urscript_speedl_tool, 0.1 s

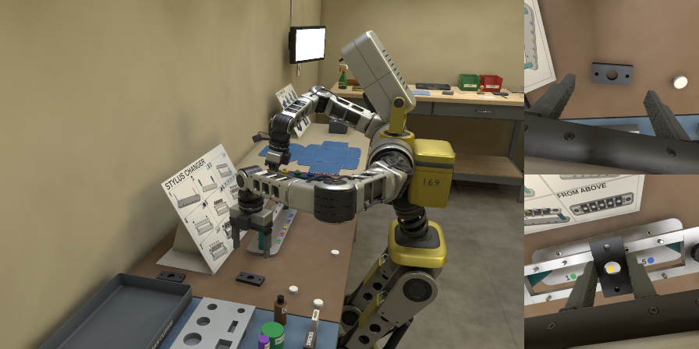R 33 538 1374, -17 98 5, 28 0 96, 37. L -29 610 1049, 0 100 0, 85 0 -52, 88. Base. Camera 707, 0 35 94, 100 0 0

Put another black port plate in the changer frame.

speedl(in_tool([-0.036, -0.045, 0.056, 0.03, -0.03, -0.05]), a=5) # right
rq_move(255) # right
speedl(in_tool([-0.017, 0.015, 0.100, -0.04, 0.04, -0.37]), a=5) # left
rq_move(51) # left
set_base([0.000, 0.000, 0.00])
